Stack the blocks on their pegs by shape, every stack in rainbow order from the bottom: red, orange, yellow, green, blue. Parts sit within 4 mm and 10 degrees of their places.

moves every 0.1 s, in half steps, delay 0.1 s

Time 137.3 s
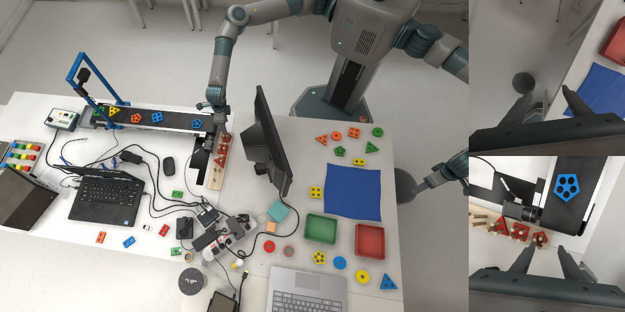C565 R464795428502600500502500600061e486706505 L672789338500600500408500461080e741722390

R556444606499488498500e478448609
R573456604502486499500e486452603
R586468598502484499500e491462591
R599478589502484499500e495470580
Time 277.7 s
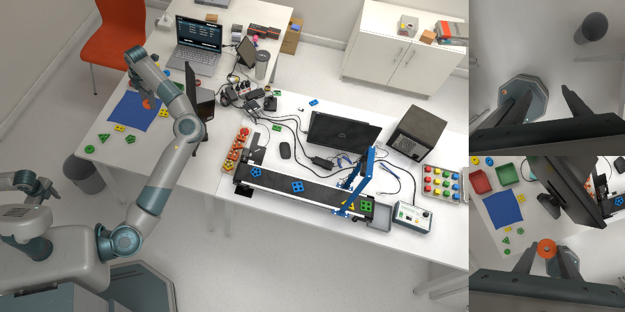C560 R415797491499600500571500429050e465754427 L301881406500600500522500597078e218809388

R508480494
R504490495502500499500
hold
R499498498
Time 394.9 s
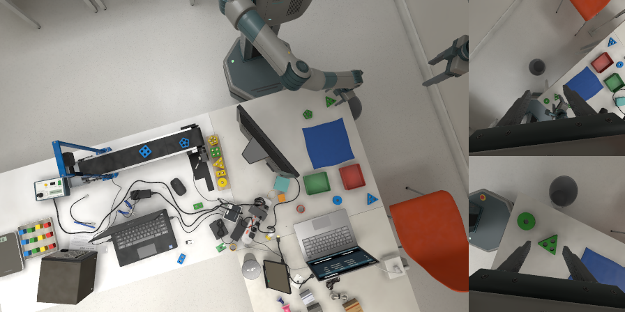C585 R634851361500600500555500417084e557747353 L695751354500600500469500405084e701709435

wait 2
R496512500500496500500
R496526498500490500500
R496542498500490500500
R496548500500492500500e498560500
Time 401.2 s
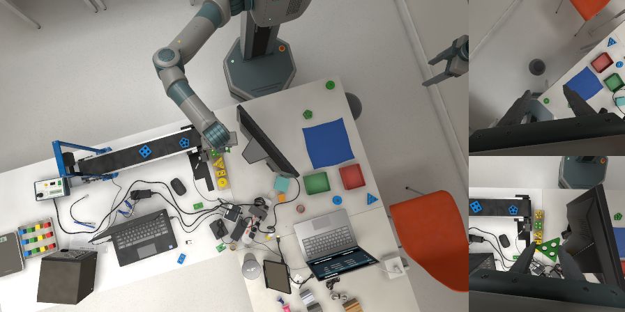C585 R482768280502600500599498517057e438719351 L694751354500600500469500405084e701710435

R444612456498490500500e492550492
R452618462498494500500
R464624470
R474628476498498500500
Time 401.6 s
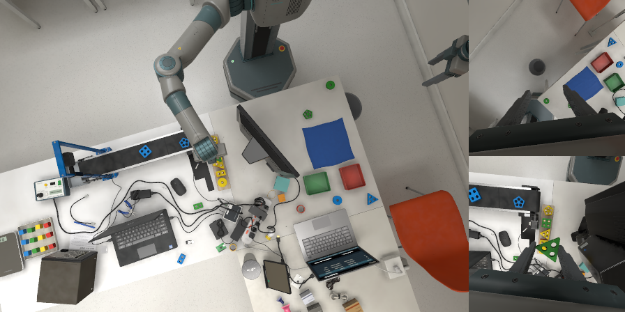C585 R473788272502600500597499523057e436728350 L694751354500600500469500405084e701710436

R486632480
R492632484
R500634490
R504632494
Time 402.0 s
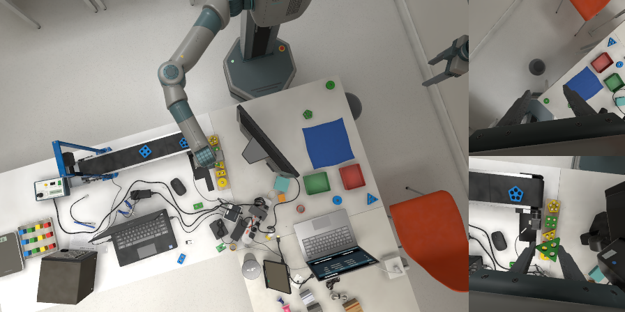C585 R470812269501600500597499523057e436739348 L694751354500600500469500405084e701710436

R510628496
R512618498
R514600500
R512580502
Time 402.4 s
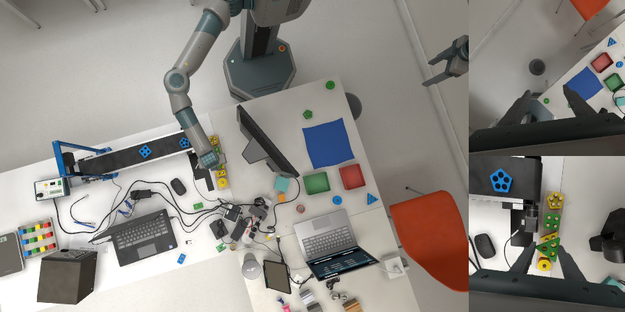C585 R472834267501600500597499523057e438750346 L694751354500600500469500405084e701710436

R508556502
R504538504
hold
R500506502
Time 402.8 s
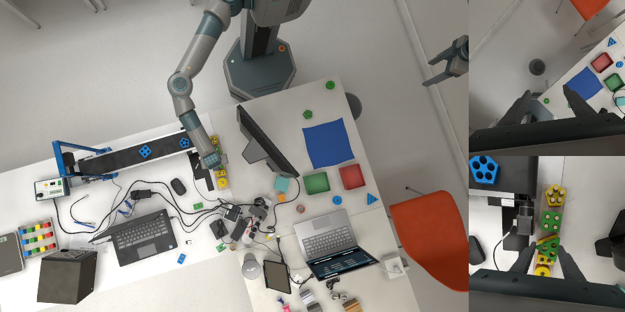C585 R473845268501600499597499523057e440756345 L694751354500600500469500405084e701710436

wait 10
R500498504
hold
hold
hold
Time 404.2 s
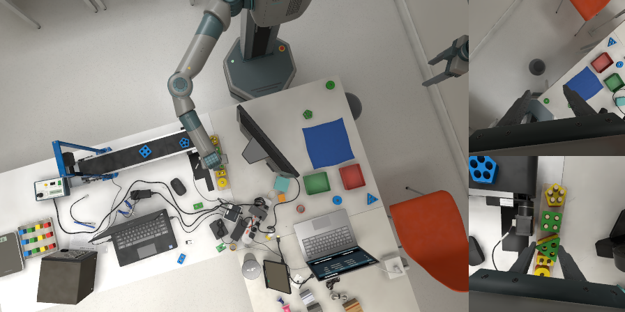C585 R473845268501600499597499523057e440757345 L694751354500600500469500405084e701710436

hold
R500500502500498502500
R500502502
R500506502498498502500
R500510504
R500512504
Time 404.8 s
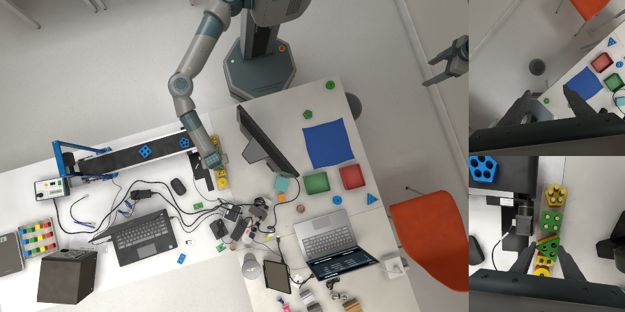C585 R473846268501600499597500524057e440757345 L694751354500600500469500405084e701710436

R500512504
R500512502
R500512502
R500512502
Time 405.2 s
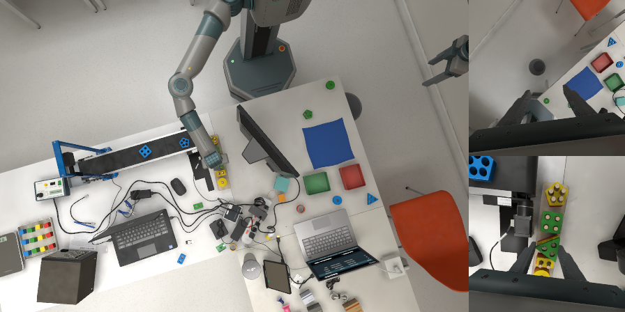C585 R473848268500600498597500524057e440758345 L694751354500600500469500405084e701710436

R498512502
R498512502
R498510502500500500510
R500504502500500500508
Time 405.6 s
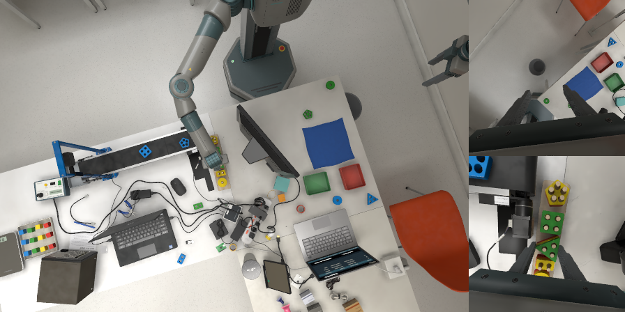C585 R473851268500600498597500524057e441759345 L694751354500600500469500405084e701710436

hold
hold
hold
hold
R500482502
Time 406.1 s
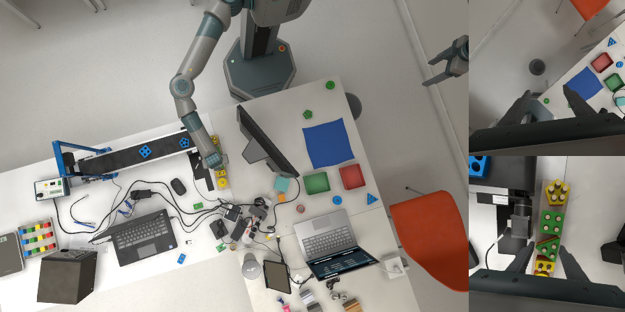C585 R473852268500600499597500524065e441760344 L694751354500600500469500405084e701710436

R500464502
R498446498
R496434498
R490416508
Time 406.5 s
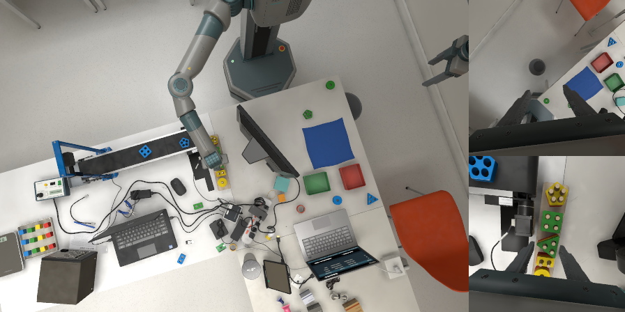C585 R473845267500600498597500524065e440757345 L694751354500600500469500405084e701710436

R486400524500498500515
R478394550
R476400576502496500500
R476412594e428456556
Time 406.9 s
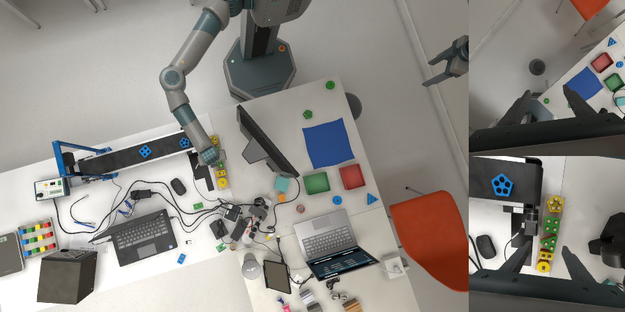C585 R470829272500600498597500525080e434750348 L694751354500600500469500405084e701710436

R480420604502496500500
R484424610502496500500
R486428612502496500500
R486430614504494500500
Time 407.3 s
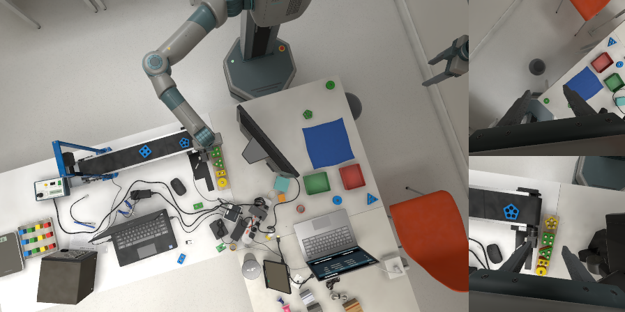C585 R467815290500600498596501528080e419743360 L694751354500600500469500405084e701710435

R486432614504494500500
R488432616504492500500
R490432616504492500500
R492434618504492500500e458494560
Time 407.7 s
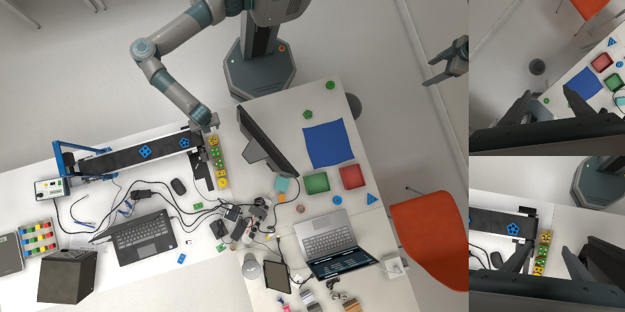C585 R464803309500600498595501531080e408741372 L694751354500600500469500405084e701710435

R494436618504492500500e462490560
R496440614e468498552
R498446608504494500500e474500546
R500454592
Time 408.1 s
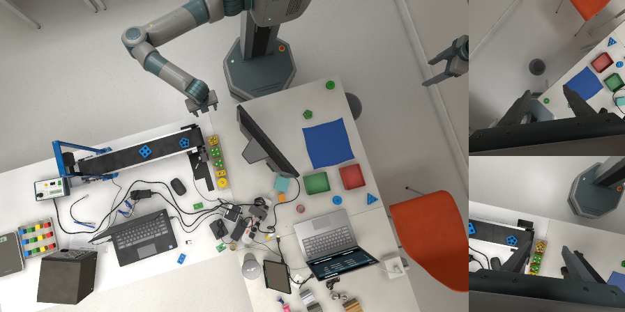C585 R463792329500600498594501535080e400740384 L694750354500600500469500405084e701710435

R502464576
R504474554
R504482538
hold
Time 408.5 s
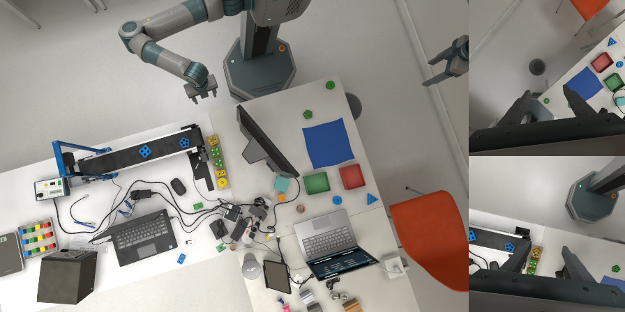C585 R463786341500600499593500537080e397741390 L694751354500600500469500405084e701710435

hold
R500498504
hold
hold
B497503501
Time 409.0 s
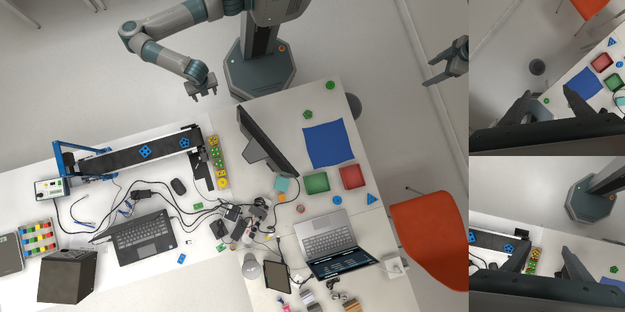C585 R463786343500600500593500537080e397741390 L694751354500600500469500405084e701710435

B490511504
B480523508
B470533511
B464539513
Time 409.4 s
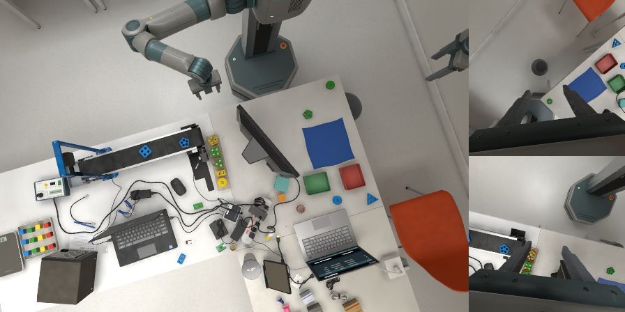C585 R469787348500600501592499538080e401741394 L700750363501600501470501405084e705710443

B463541514
B466538514
B472531511
B480521508
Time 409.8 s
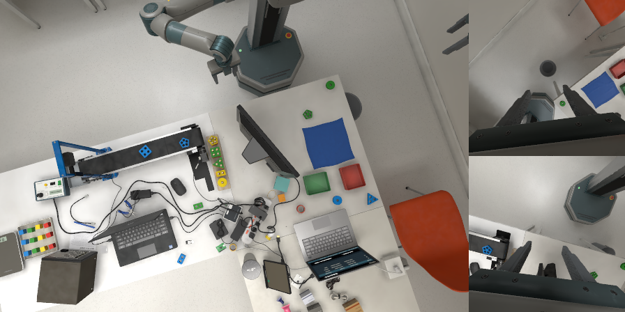C585 R488785366500600500591500542080e416741407 L718750391500600499474499403084e718710468

B491510504
hold
hold
hold
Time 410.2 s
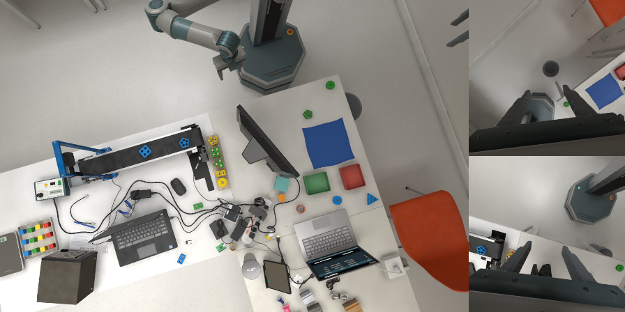C585 R491786369500600500590500543080e422741412 L721751395500600500475500403084e722710476

hold
hold
hold
hold
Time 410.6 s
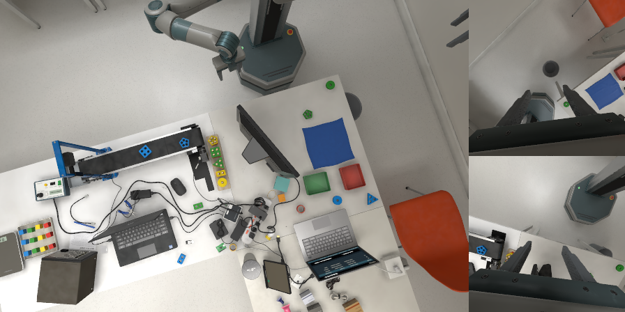C585 R491785369500600500590500543080e421741412 L721750396500600500475500403084e722710477

hold
hold
hold
hold
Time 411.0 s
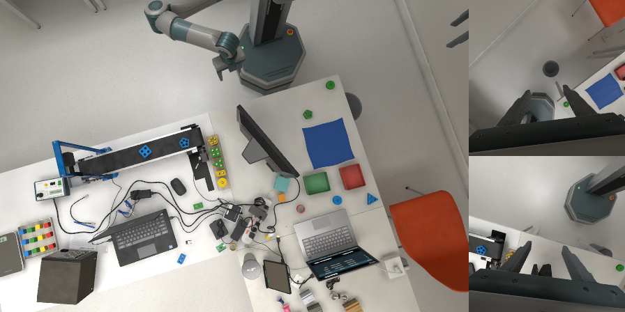C585 R491786369500600500590500543080e422741412 L721751395500600500475500403084e722710477

hold
R516506498
R534514492
R564528484500498500500
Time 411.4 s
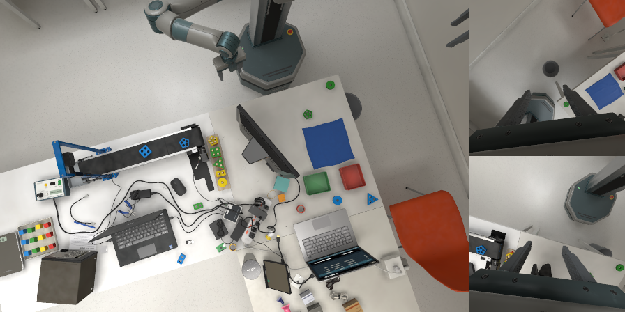C585 R492786369500600500590500543080e422741411 L721750396500600500475500403084e722710477

R586538478500496500500
R606546476
R614548474500496500500
R616550472498496498500e584482410
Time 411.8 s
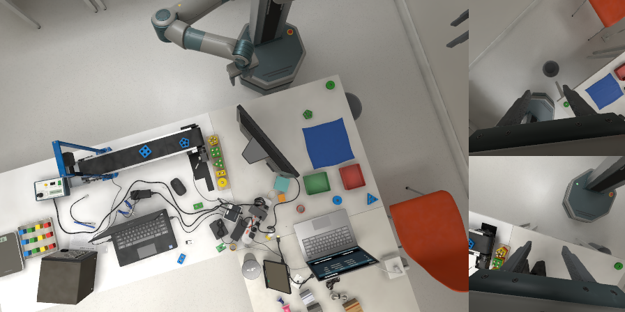C585 R508793365499600501590500544080e430738400 L721751395500600500475500403084e722710477

R618550472498494498500e588486412
R616550472498494498500e592492416
R618550472498494498500e602502416
R618552470498494498500e604506422
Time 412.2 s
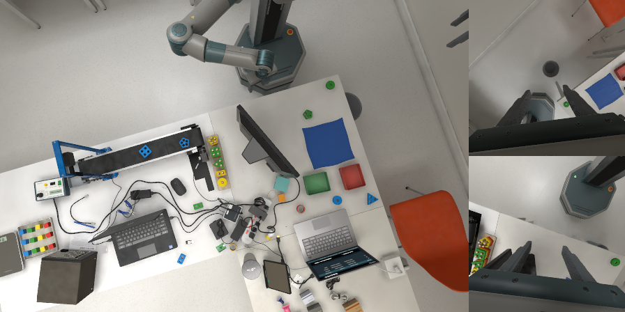C585 R528802360499600501588500547080e445735385 L721751396500600500475500403084e722709477

R618552470500494498500e610510426
R618552470500494498500e612514432
R618552472498494498500e614518438
R616552472498494498500
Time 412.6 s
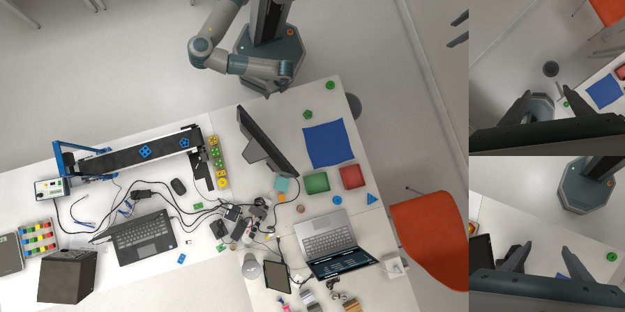C585 R549812354499600501586500550080e464736372 L721751395500600500475500403084e722710477

R616550470498494498500
R616550470498494498500
R616550470498494498500
R616550470498494498500
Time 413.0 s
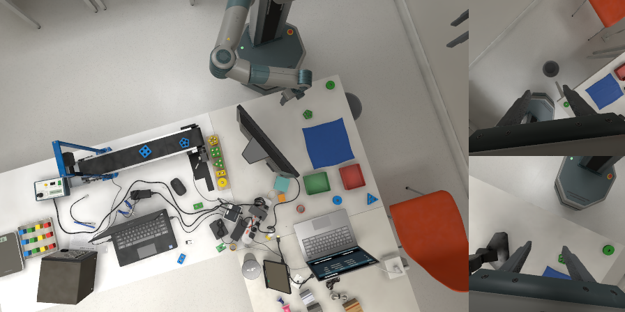C585 R570821349499600501585500553080e484741363 L721751396500600500475500403084e722709477

R616552470498494498500
R614558470e622538484
R606564472498496498500e618542490
R590574476498496498500
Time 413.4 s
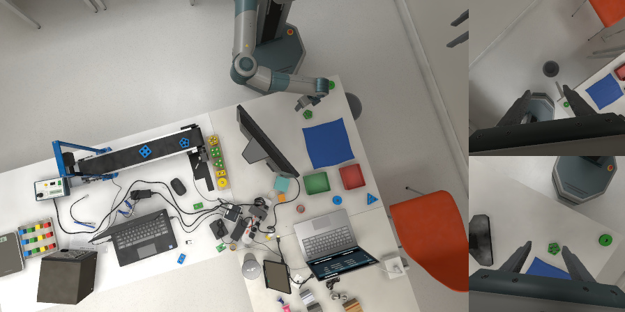C585 R590831344499600501583500556080e506747359 L721751396500600500475500403084e722709477

R570578480498496498500
R544578486
R524570492
R510552496
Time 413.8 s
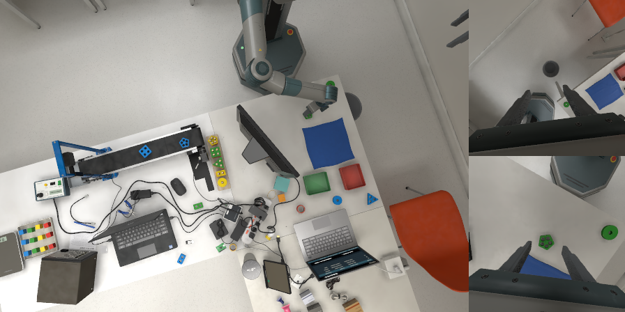C585 R603845341499600501582500558080e521755359 L721751396500600500475500403084e722709477

R502534498
R500516500
R498506500
hold
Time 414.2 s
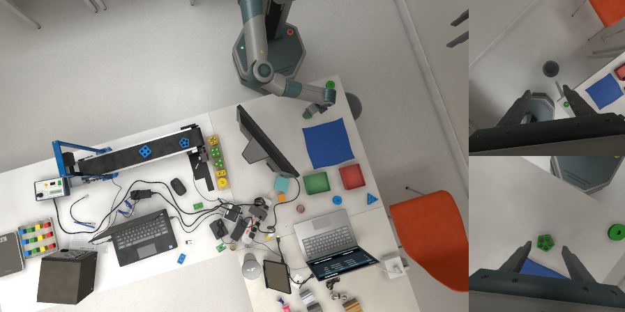C585 R603851341500600500582500558080e524760360 L721751396500600500475500403084e722709477

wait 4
R496498500
hold
hold
hold
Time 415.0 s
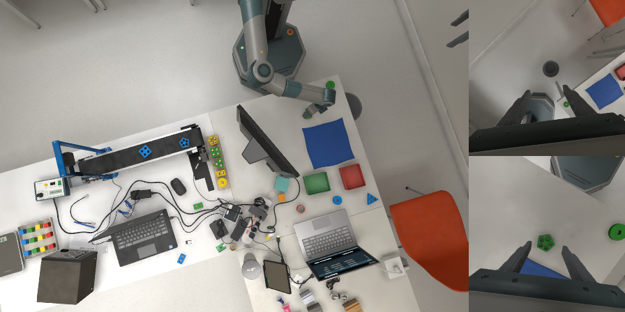C585 R603851341500600500582500558080e523760360 L721751396500600500475500403084e722709477

R496512502500502500500
R496528500500504500500
R496544500
R496548500
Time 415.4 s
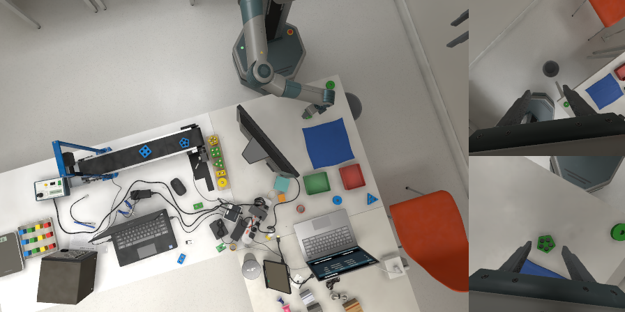C585 R603854341500600500582500557080e523762360 L721751396500600500475500403084e722709477

R496542502498502500500
R496528502
R498516502
hold
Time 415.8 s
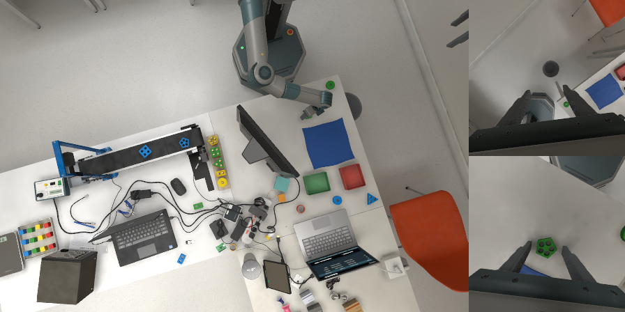C585 R603861341500600500583500556080e524766360 L721751396500600500475500403084e722709477

R498500500
R498498500500500500460
R498498500500500500460
R498498502500500500460
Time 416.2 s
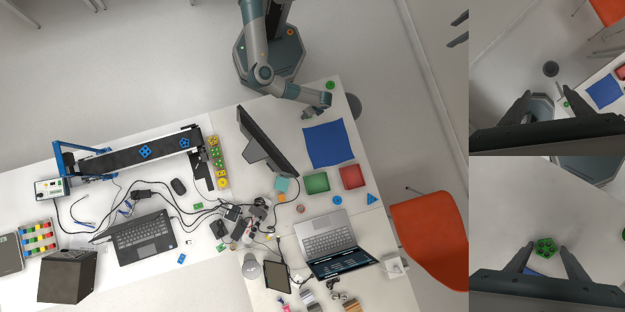C585 R603862340500600500583500556056e525767360 L721751396500600500475500403084e722709477

R498498502500500500490
R498496502500500500490
R498496500500500500490
hold
hold
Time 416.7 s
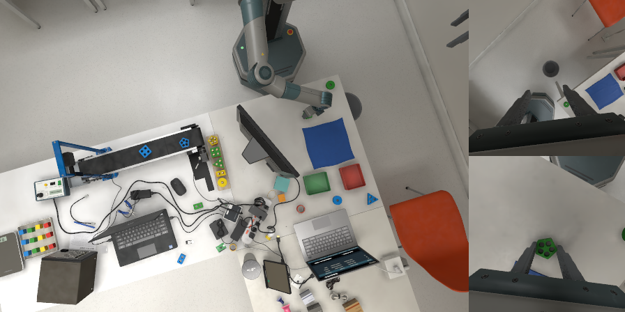C585 R603862340500600500583500556052e525767360 L721751396500600500475500403084e722709477

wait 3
R494482504
R488462506
R472434510
R456416518
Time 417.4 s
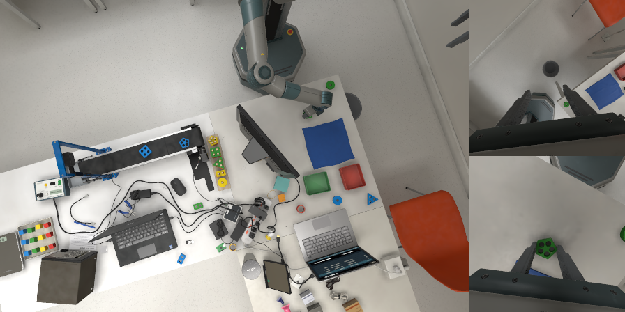C585 R602859341500600500583501556052e524765360 L721751396500600500475500403084e722709477

R442400524e432436494
R432392528e428428496
R428388528
R422390530
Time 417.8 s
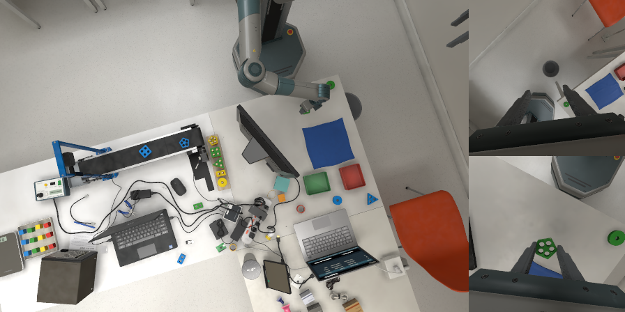C585 R594843344500600499583500556052e512754359 L721750396500600500475500403084e722709477

R420390530
R414394532
R408400532
R402408534
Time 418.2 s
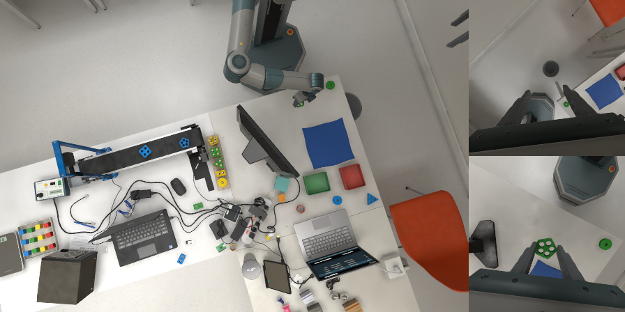C585 R580824349500600499583500556052e497743360 L721751396500600500475500403084e722710477

R392420534
R384432534e394468540
R376446530500498502500e386476548
R370456524e382484556
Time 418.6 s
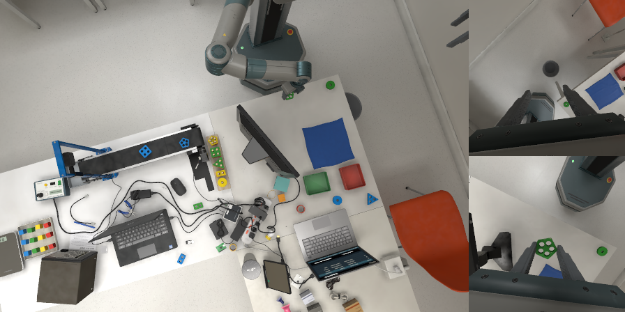C585 R562810354500600499583500556052e478736366 L721751396500600500475500403084e722710477

R366464516502496502500e382496562
R364468506e384504568
R364472496502496502500e394508570
R364472490
